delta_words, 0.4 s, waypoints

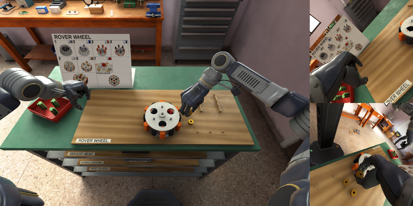R 153 518 353, 0 100 0, -87 0 -50, 19, tips 15 29 124, 23 63 125, 7 64 126, -10 43 56, -22 42 51. L -294 465 366, 0 100 0, -27 0 -96, 23, tips 15 -20 125, 15 -73 126, 7 -44 74, -10 -40 66, -21 -39 60. Base. Head 0 52. Camera 639, 0 79 61, 100 0 0

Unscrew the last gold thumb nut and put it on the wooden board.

R right 60 down 2 away 7 cw 41 close 15t501516496i499494498m499491496r500500500l501499500 L right 0 tipaway 0 close 1t500500500i500500500m500501500r500500500l501500500 B500500500 E505498
